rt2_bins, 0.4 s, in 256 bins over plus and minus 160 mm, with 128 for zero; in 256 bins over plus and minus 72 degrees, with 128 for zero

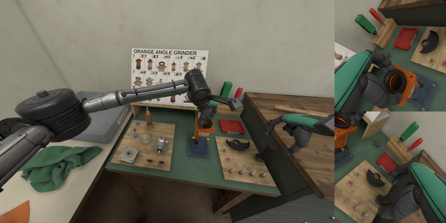R 377 -365 204, -1 0 -100, 100 4 -1, 60, tips 15 9 125, 24 84 125, 6 84 126, -10 40 66, -22 39 59. L 490 -159 186, -2 0 -100, -74 68 1, 52, tips 15 -13 124, 24 -80 126, 6 -80 125, -10 -43 56, -22 -42 51. Base. Head 0 31. Camera 153 0 517, 77 0 -64, 0 -100 0

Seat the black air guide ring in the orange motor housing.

0 128 128 128 128 128 128 95 128 128 128 128 128 128 128 128 128 128 128 128 128 128 128 128 128 128 128 128 128 153 127 137 129 129 123 128 128 123 129 128 128 128 128 128 128 128 128 128 128 128
